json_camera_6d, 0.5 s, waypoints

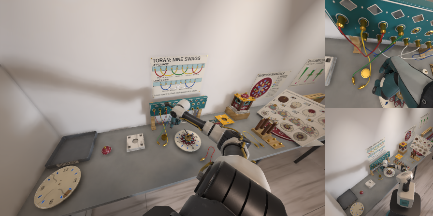R 62 144 811, -34 92 22, 14 -18 97, 12, tips 17 28 107, 17 66 108, 6 43 74, -10 40 66, -22 39 59. Base. Head -45 35. Camera 717, 0 -82 -58
{"arm": {"position": [0.062, 0.144, 0.811], "rotation": [-0.932, -0.357, 0.066, 0.139, -0.182, 0.973], "gripper": 0.012, "thumb": [0.017, 0.028, 0.107], "index": [0.017, 0.066, 0.108], "middle": [0.006, 0.043, 0.074], "ring": [-0.010, 0.040, 0.066], "little": [-0.022, 0.039, 0.059]}, "base": [0.000, 0.000, 0.000], "head": [-0.784, 0.610]}

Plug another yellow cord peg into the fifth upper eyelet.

{"arm": {"position": [0.043, 0.215, 0.811], "rotation": [-0.833, -0.018, -0.552, -0.514, -0.343, 0.786], "gripper": 0.012, "thumb": [0.017, 0.027, 0.106], "index": [0.017, 0.066, 0.108], "middle": [0.006, 0.044, 0.074], "ring": [-0.010, 0.040, 0.065], "little": [-0.021, 0.039, 0.058]}, "base": [0.000, 0.000, 0.000], "head": [-0.784, 0.610]}
